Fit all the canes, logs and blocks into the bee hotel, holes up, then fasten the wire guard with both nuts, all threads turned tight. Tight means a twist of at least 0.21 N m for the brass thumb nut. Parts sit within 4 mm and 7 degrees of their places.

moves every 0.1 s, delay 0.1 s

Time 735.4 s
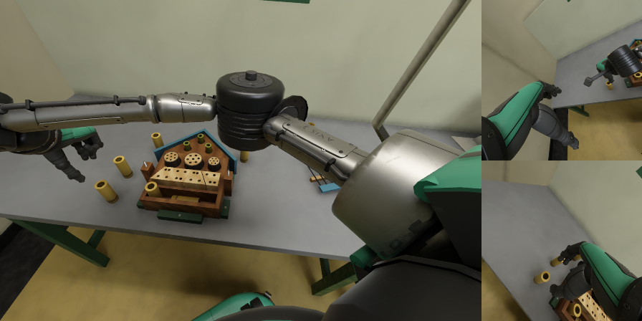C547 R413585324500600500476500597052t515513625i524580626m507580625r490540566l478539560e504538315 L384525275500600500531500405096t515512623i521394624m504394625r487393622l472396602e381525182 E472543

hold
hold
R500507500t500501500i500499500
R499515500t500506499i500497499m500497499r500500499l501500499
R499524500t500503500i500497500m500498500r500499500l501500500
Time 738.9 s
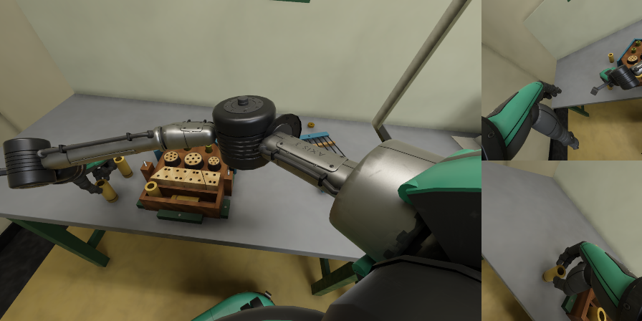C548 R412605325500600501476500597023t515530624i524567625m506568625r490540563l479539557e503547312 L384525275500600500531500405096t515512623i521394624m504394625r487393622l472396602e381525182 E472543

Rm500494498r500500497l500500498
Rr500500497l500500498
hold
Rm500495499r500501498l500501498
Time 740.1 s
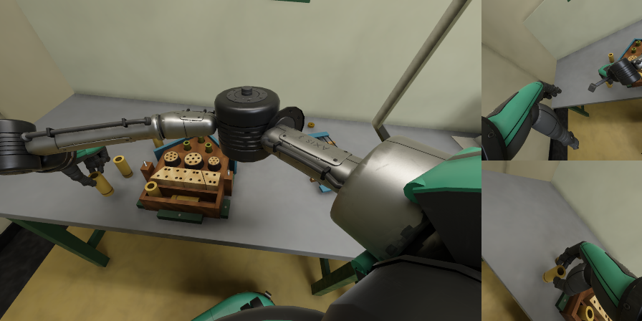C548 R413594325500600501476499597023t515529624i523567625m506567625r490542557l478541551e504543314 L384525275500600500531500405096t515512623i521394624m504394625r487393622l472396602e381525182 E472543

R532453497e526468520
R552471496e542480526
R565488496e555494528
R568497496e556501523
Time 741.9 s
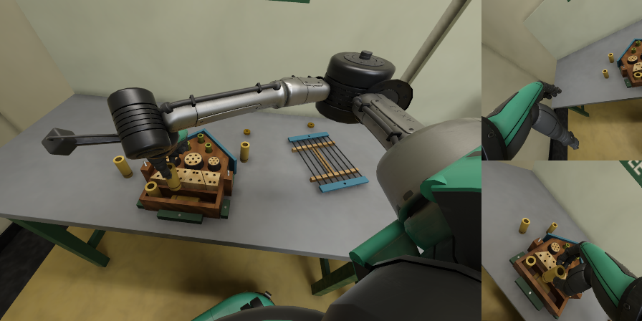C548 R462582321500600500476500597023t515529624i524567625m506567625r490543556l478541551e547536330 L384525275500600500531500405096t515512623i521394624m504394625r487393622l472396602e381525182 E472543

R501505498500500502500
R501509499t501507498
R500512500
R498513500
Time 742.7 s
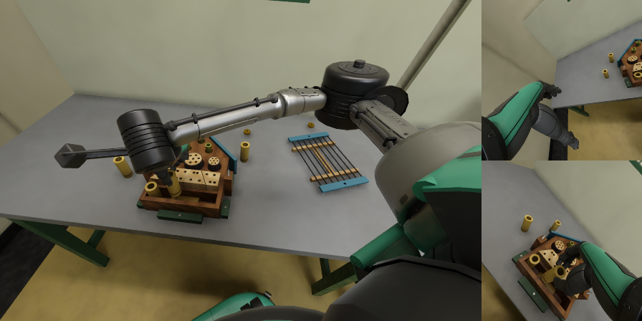C548 R461589321499600500476500597023t515529624i524566625m506567625r490543556l478541551e547539330 L384525275500600500531500405096t515512623i521394624m504394625r487393622l472396602e381525182 E472543

Rt501510498i498493498
hold
Rt500508498i499495498
Rt500507498m501497499
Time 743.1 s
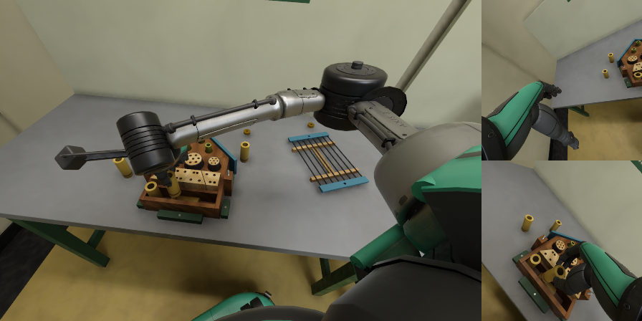C548 R461589321499600500476500597023t515529624i523566625m506567625r490543556l478541551e547539330 L384525275500600500531500405096t515512623i521394624m504394625r487393622l472396602e381525182 E472543

Rt500506498i500496499m501498499r500500501l500500501
Rt501507498i499495499
R501501500t501509498m500497499
R502502500t501511497i499493498m500495498
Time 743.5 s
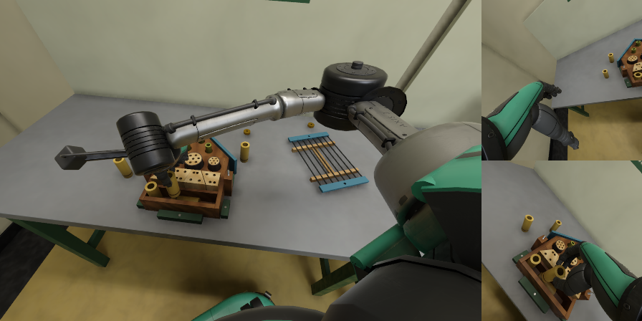C548 R461589321499600500476500597024t515528624i524567625m507567625r490543557l478541551e547539330 L384525275500600500531500405096t515512623i521394624m504394625r487393622l472396602e381525182 E472543

R501505500500500501500t501512497r500500499l501500499
R500507500
R500508500
R500507501t502513497
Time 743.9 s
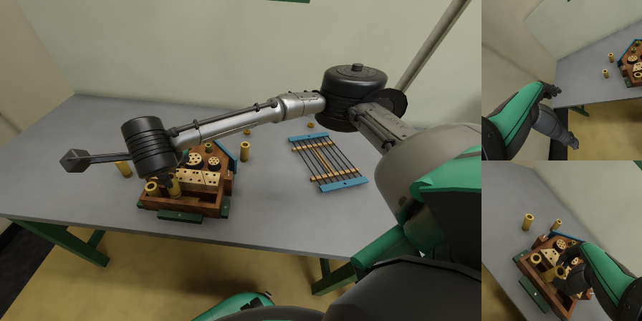C548 R461591321498600500476499597023t515529624i524566625m507567624r490543556l478541551e547540330 L384525275500600500531500405096t515512623i521394624m504394625r487393622l472396602e381525182 E472543

R500504501
hold
hold
R501505499t501511497
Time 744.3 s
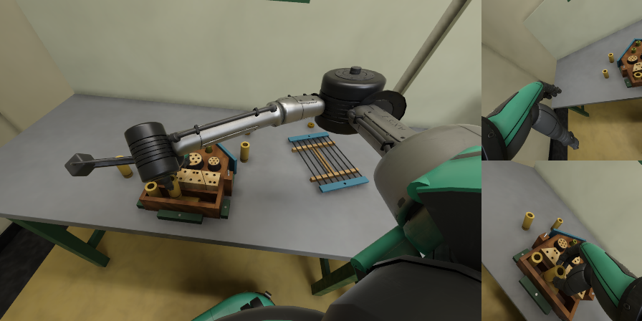C548 R461593321498600500476499597023t515529624i524566625m507567624r490543556l478541551e548541330 L384525275500600500531500405096t515512623i521394624m504394625r487393622l472396602e381525182 E472543

R501510499500500499500t501510497m500496499e498501500
R501515499e498503500
R500515500i499494499e498504499
R500512499t501511498i499493499
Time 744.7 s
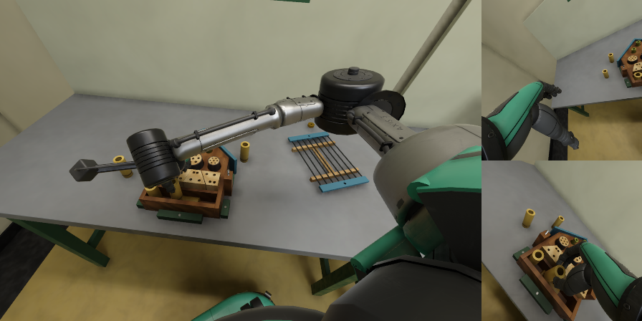C548 R461596321498600500476499597023t515529624i524566625m507567625r490543556l478541551e547542330 L384525275500600500531500405096t515512623i521394624m504394625r487393622l472396602e381525182 E472543

Rt502512497m500496499
Ri498492498
Rt502510497i498493498
Rt502509498i499494498m500497499
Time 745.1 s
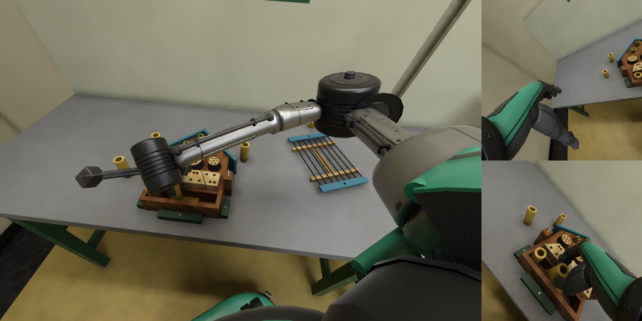C548 R461600321498600500476499597023t515529624i524567626m507567625r490543556l478541551e547543329 L384525275500600500531500405096t515512623i521394624m504394625r487393622l472396602e381525182 E472543

Rt502508498
R500499500
R500495500t501509498
R500488500t501510497i499493498
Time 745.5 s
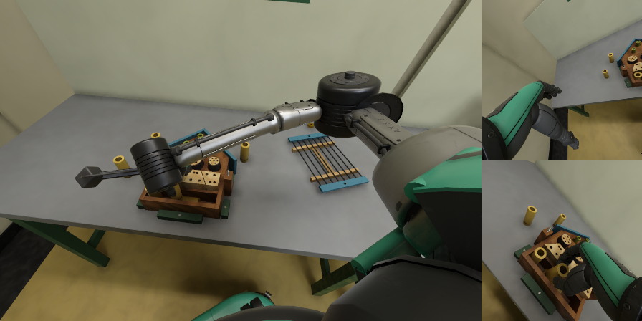C548 R461600321499600500476500597023t515529624i524567625m507566624r490543556l478541551e547543329 L384525275500600500531500405096t515512623i521394624m504394625r487393622l472396602e381525182 E472543

R500481500
R500477500
R500481500t501511497
R500488500t502513497i498492498m500496499
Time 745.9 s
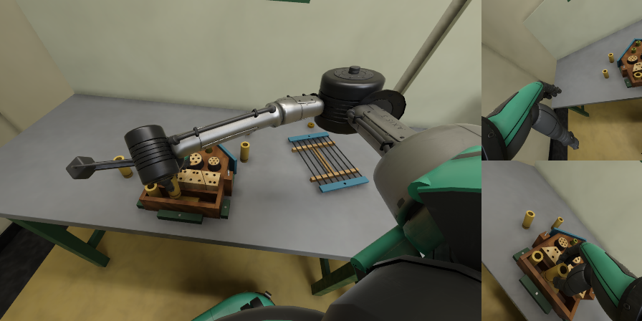C548 R461593321498600500476500597023t515529624i524567625m507566624r490543556l478541551e547541330 L384525275500600500531500405096t515512623i521394624m504394625r487393622l472396602e381525182 E472543

R500494500
R500497500
hold
Rt501512497
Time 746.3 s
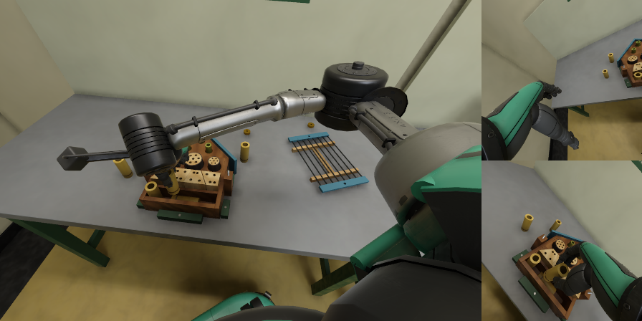C548 R461590321499600500476500597023t515529624i524567625m507567625r490543556l478541551e547539330 L384525275500600500531500405096t515512623i521394624m504394625r487393622l472396602e381525182 E472543

Rt501511497
Ri499492498m500497499
Rt501510497
Ri499493498
R500498500
R500491500
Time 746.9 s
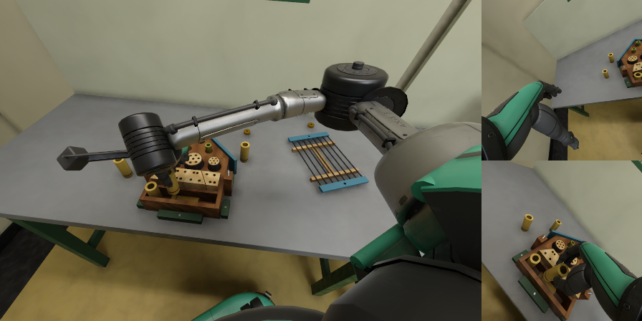C548 R461590321499600500476500597023t515529624i524567625m507567625r490543556l478541551e547539330 L384525275500600500531500405096t515512623i521394624m504394625r487393622l472396602e381525182 E472543

R498482500t502512497i499492498m500496499
R486471500e486485501
R471465501t502513497e470481499
R452472503e454485495
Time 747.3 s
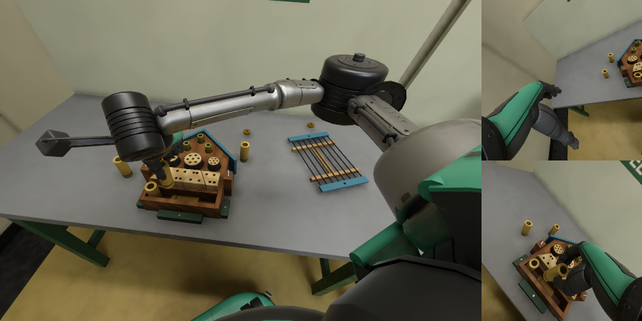C548 R458581321498600500476499597023t515529624i524567625m507566625r490543556l478541551e545536330 L384525275500600500531500405096t515512623i521394624m504394625r487393622l472396602e381525182 E472543

R438486504e445492490
R431496505499500500500t501511497e440496484
R431501505t501510497m500497499e440498478
R434510505500500500500t501509498i499493498e445502474
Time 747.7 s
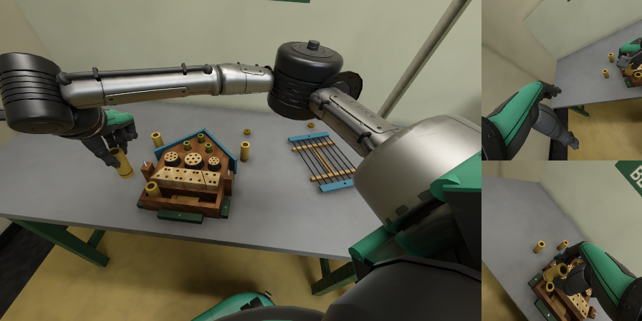C548 R433576323500600499476501597023t515529624i524567625m507566625r490543556l478541551e524532326 L384525275500600500531500405096t515512623i521394624m504394625r487393622l472396602e381525182 E472543

R441522504
R462541502
R484555501
R498557502
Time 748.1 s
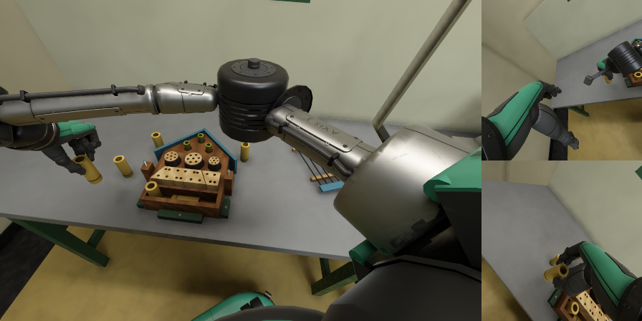C548 R413587324501600499476501597023t515528624i524566625m507566625r490543556l478541551e505535316 L384525275500600500531500405096t515512623i521394624m504394625r487393622l472396602e382525183 E472543

R501547501
R501531500
R500518499e501514497
R500508500e501510498
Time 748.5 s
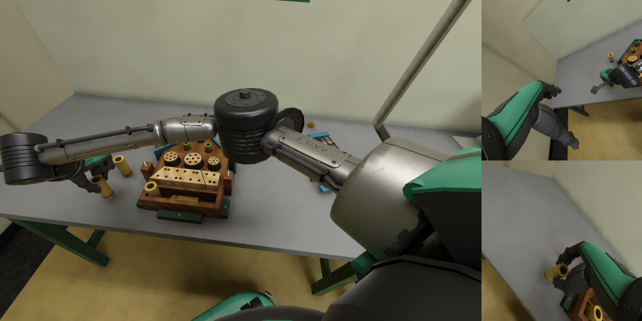C548 R413604324500600499476501597023t515528624i524566625m507566625r490543556l478541551e504545313 L384525275500600500531500405096t515512623i521394624m504394625r487393622l472396602e381525182 E472543

R501504500
R501502501
hold
hold
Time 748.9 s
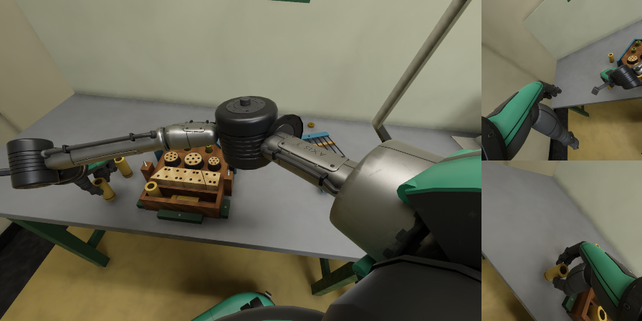C548 R413606324499600499476500597023t515528624i524566625m507566625r490543556l478541551e504547313 L384525275500600500531500405096t515512623i521394624m504394625r487393622l472396602e381525182 E472543

hold
R500503499500500499500
R499506500500500498500
R499507500500500498500
R500505500
